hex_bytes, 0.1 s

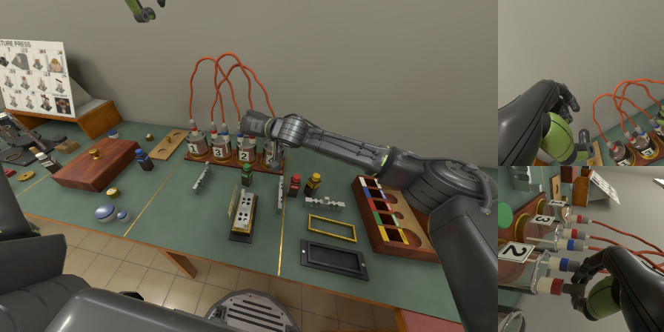R 12 333 526, 4 51 86, -98 -15 13, 15, tips 11 30 124, 25 59 125, 7 62 126, -10 43 56, -22 42 50. L -170 21 421, 9 94 34, -20 35 -92, 17, tips 17 -25 107, 17 -70 108, 7 -43 74, -10 -40 66, -21 -39 59. Base. Head 13 45. Camera 510, 0 71 71, 100 0 0

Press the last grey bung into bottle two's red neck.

8227F6816800800800FF2800800800800800800800800800800800800800800800800800800800800800D2C800800800800800800800800800800800800800800800800800800800800
